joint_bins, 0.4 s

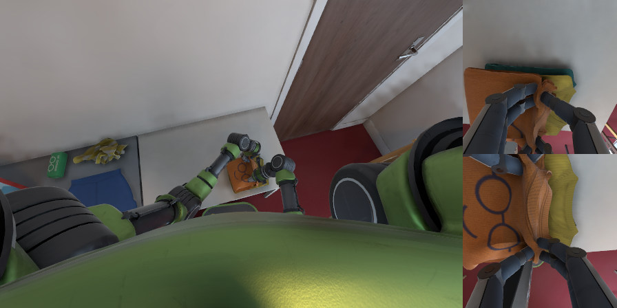R joints 5 -26 107 39 -90 72, 286 -169 85, 5 1 -100, 14 -99 0, 1, tips 0 -15 143, 12 3 146, -12 4 145. L joints -42 11 72 32 -55 129, 407 -147 85, -5 -1 -100, 15 -99 0, 1, tips 0 7 142, 12 -11 145, -12 -11 145. Torso joints 770. Base. Camera 88 -8 990, 36 -4 -93, -12 -99 0

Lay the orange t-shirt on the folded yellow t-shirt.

131 130 121 128 130 123 0 128 128 128 128 128 128 128 128 128 127 132 117 130 134 124 0 128 128 128 128 128 128 128 128 128 128 128 128 128
